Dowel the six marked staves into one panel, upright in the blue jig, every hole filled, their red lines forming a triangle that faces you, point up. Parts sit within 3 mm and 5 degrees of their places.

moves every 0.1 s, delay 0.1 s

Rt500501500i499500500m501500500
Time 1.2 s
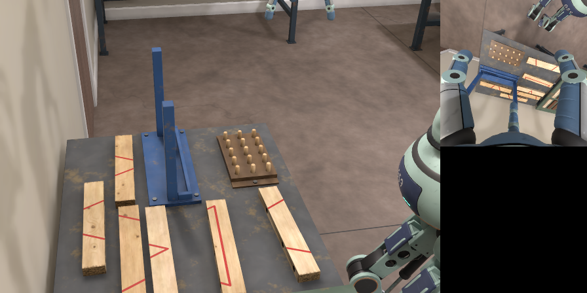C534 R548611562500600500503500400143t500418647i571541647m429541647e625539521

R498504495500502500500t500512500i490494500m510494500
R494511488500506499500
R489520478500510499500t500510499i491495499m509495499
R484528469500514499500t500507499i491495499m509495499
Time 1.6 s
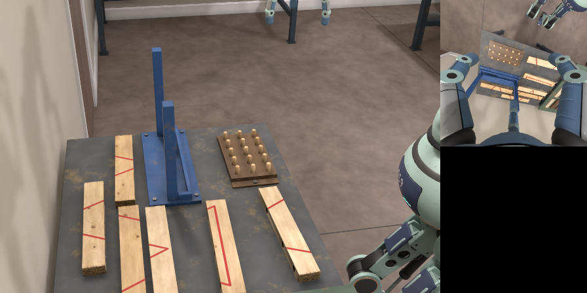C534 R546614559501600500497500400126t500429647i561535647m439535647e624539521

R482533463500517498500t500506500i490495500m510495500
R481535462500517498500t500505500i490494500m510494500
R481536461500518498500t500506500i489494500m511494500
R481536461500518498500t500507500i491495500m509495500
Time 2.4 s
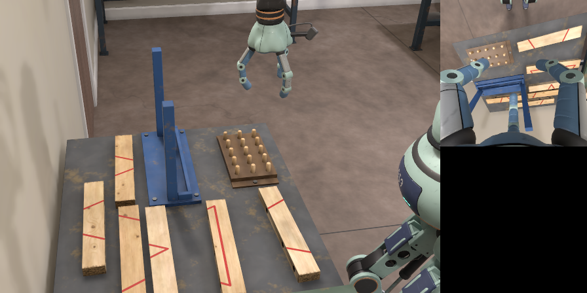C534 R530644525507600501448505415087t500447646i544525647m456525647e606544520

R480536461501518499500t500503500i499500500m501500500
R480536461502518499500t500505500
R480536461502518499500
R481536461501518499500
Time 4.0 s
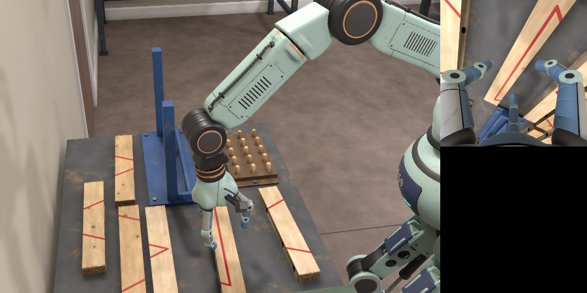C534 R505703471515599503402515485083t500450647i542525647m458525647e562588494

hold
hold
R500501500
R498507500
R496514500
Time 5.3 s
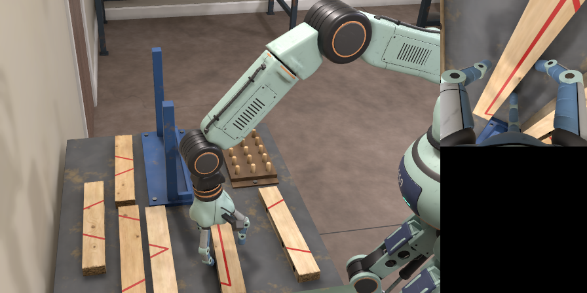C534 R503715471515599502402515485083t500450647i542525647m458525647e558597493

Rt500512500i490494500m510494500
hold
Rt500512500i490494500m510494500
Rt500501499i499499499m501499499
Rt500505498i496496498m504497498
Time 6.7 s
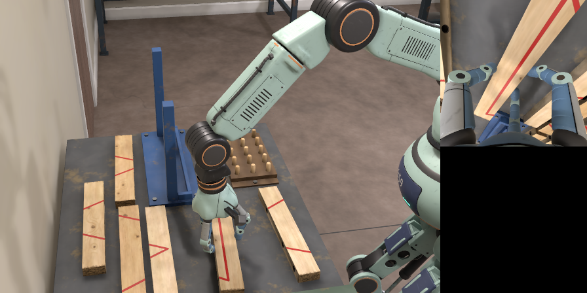C534 R504709471508600505401508490054t500460647i526519645m474519645e561590492

R505487500509516521500
R506491500507517522500
R505495499506517523500
R505499500505517523500
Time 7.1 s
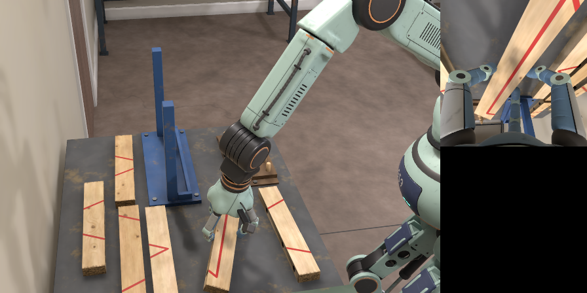C534 R505703472481596518403478513052t500460647i524518645m476519645e570579488

R505503500504516524500
R505506500503514525500
R505509501501511522500
R504511502500508518500
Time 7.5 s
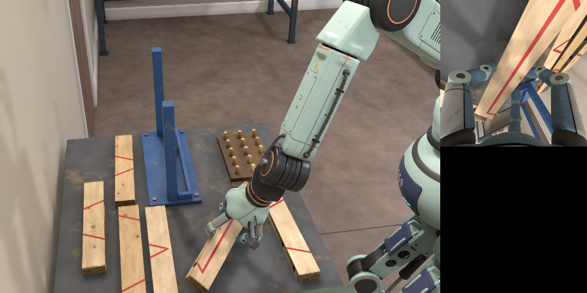C534 R507704472454583531422446532052t500459647i524518645m476519645e573578482

R503512502500505513500
R502513500
R500510500500501502500
R500505500
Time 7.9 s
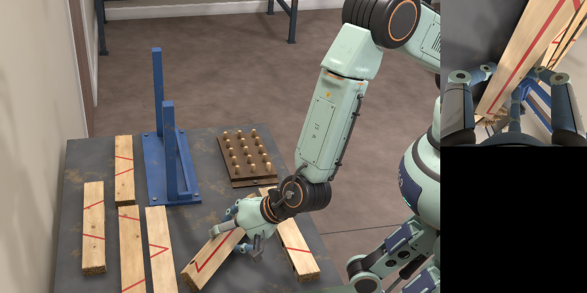C534 R508709473442574535436433537052t500459647i524518645m476519645e572584477

hold
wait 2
Rt500511497i497495498m504494498
R501501500t500506498i503498500m498498500
R501501499499500499500t500500499i510502501m491502501
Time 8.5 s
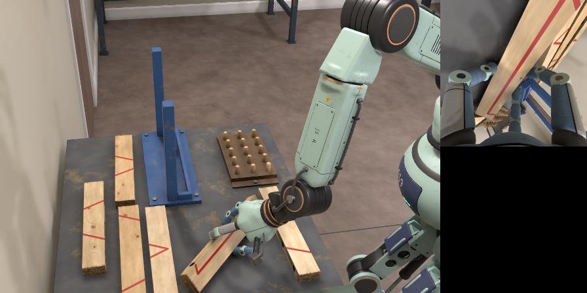C534 R508710473442573535437432538051t500460647i523519645m476520645e572585476

R501501499499500498500t500498500i512503502m489503502
R501500500499500498500t500498501i512503502m487500502
R501499500499500498500t500498501i509500501m491500501
R502499500498500497500t500499500m493498500
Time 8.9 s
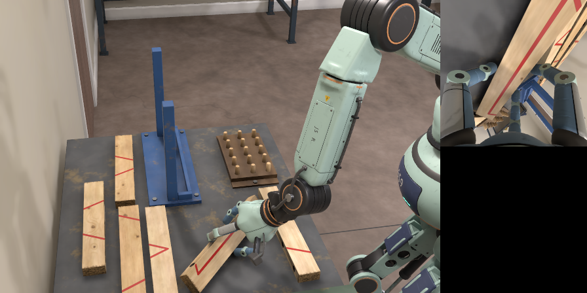C534 R508710472443575534436434538066t500459647i534523647m467523647e572584476

R502498499497500495500i501499500m495497500
R503497498496500493500i499499500
R504497497495500492500m498497500
R505496497495500490500i498499500m499497500
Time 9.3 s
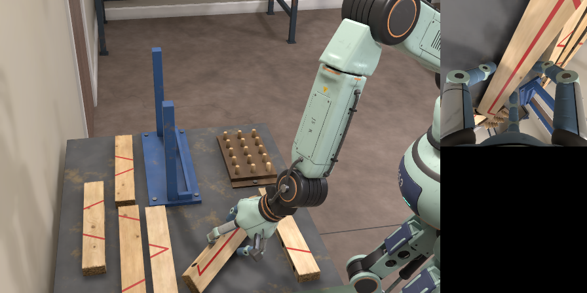C534 R509709472448580531431440541072t500458647i538522647m461522647e572582479

R506496497494500489500m500496500
R507496497493500488500m501496500
R507496497492500487500m502495500
R506496497492500487500i499497499
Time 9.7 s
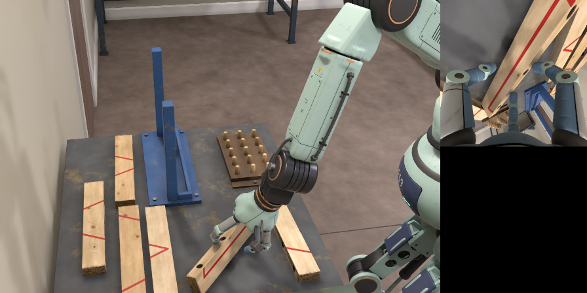C534 R513707470464590523422457546072t500458647i537523647m461522647e574576484

R505496497493501487500m503495500
R500495500494500489500i499499500
R494492504493500490500m502501500
R488493509491499485500i500501500m501503500
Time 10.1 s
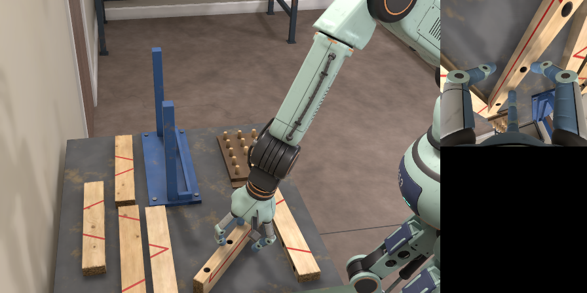C534 R514705469478597515417474549068t500458647i536520646m463518647e573575487

R483496511488498481500
R488506506490499487500
R496514501
R502515499
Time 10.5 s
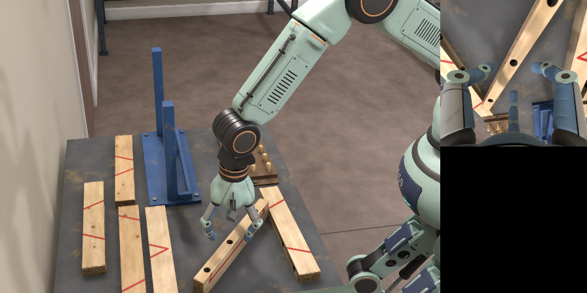C534 R509705472499600500413499550068t500458647i536521646m464521647e567579494

R502512499
R501508500
hold
hold
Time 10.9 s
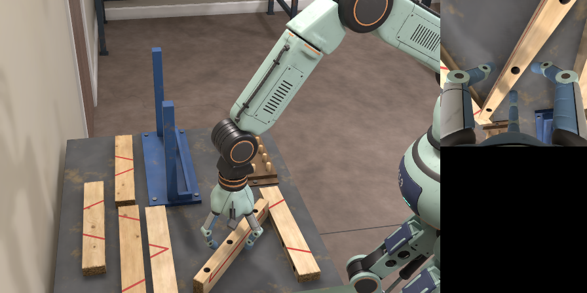C534 R510710472500600500413500550068t500458647i536521646m464521647e565582494

hold
R501500499500499500500t500512500i490494500m511494500
R502500498
R501500499500499500500t500512500i490494500m511494500
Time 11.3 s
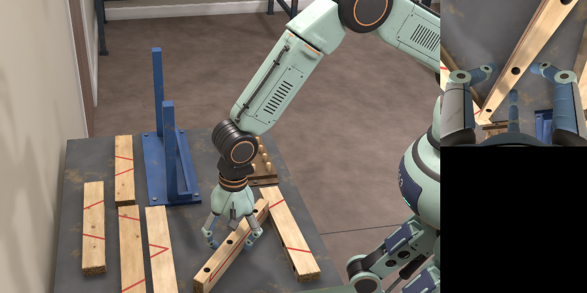C534 R510710471500600500413500549052t500467647i530517646m471517647e565582494

Rt500512500i490494500m511493500
R500500500t500512500i490494500m510494500
Rt500503499i497498499m504498498
Rt500505497i494496497m507495496
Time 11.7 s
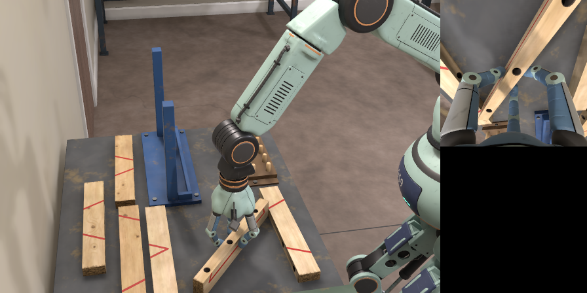C534 R510710471500600500413500548032t500476648i521513647m480513648e565582493

R500500500t500509495i491493494m510492493
Rt500511495i490492495m510492495
R500498500t500512495m508492496
R500490501i495493498m505492498
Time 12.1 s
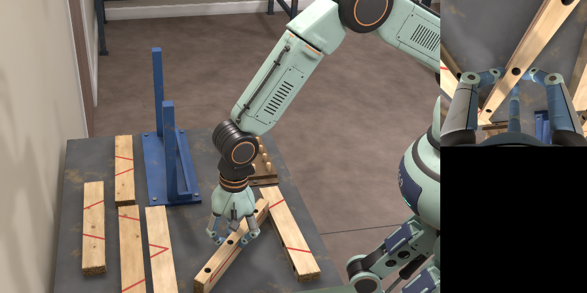C534 R510710471500600500413500548025t500476646i516511644m486511644e565582493

R499482504500499500500i497493498
R494481514500495500500m503491497
R489484526500492499500
R485488540500489499500
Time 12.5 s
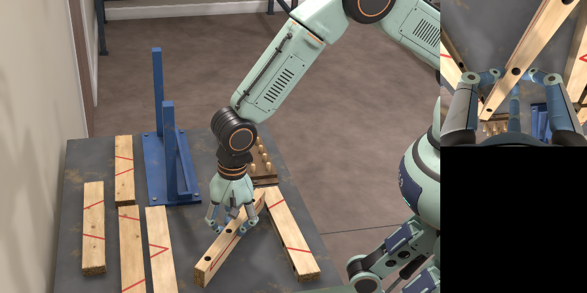C534 R509703476500600500410500544025t500476646i515511644m486511645e567579496

R483492551501486500500i498492498m502490497
R483493556501485500500
R484494556500485500500
R485495555500486500500i499492498m502491497
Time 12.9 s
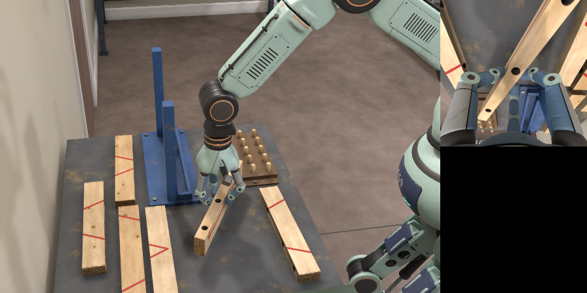C534 R501700498500600500403500525025t500475646i515510644m485510645e565578506

R486496556501487500500
R486497559501487500500i500492498m501490497
R487498558500487500500
R487497558500487500500
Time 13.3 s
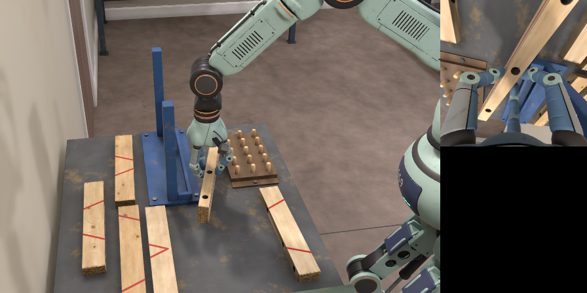C534 R494698526500600500400500502025t500475646i515510644m485509645e562581522

R487497558501487500500i501492499m501491498
R488498552500488500500
R490498544500490501500
R493498532501493501500
